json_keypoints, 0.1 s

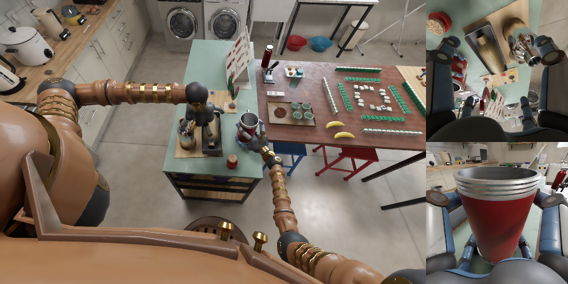R 752 -2 89, 74 66 -15, 39 -60 -70, 145, tips 0 -84 179, 78 4 179, 5 80 179, -81 -4 179. L 595 222 287, 32 8 -94, -63 76 -14, 195, tips 0 111 179, 109 0 179, 0 -110 179, -110 0 178. Base. Head 16 59. Camera 101 21 980, 49 14 -86, 28 -96 0
{"right": {"points": [663.9, -81.6, 106.8, 719.7, 47.0, 146.3, 784.8, -52.0, 31.1], "thumb": [0.0, -84.4, 178.7], "index": [78.0, 3.7, 179.0], "middle": [5.0, 80.4, 178.9], "ring": [-80.5, -4.3, 178.8]}, "left": {"points": [556.9, 212.4, 400.2, 526.7, 304.3, 271.2, 663.2, 140.7, 302.4], "thumb": [0.0, 110.8, 178.9], "index": [109.5, 0.0, 179.2], "middle": [0.0, -109.7, 179.0], "ring": [-109.8, 0.1, 178.5]}, "base": [0.0, 0.0, 0.000], "head": [0.287, 1.036]}

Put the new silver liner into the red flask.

{"right": {"points": [663.2, -81.6, 105.8, 721.7, 42.3, 141.4, 781.7, -47.2, 36.5], "thumb": [2.0, -68.5, 179.8], "index": [52.0, -15.1, 176.0], "middle": [-14.8, 53.5, 175.9], "ring": [-54.5, 14.8, 175.9]}, "left": {"points": [556.8, 224.7, 413.9, 527.5, 307.1, 285.0, 659.7, 161.8, 315.3], "thumb": [0.0, 97.5, 178.7], "index": [99.3, 0.0, 179.2], "middle": [0.0, -99.2, 179.0], "ring": [-97.9, 0.1, 179.0]}, "base": [0.0, 0.1, 0.000]}
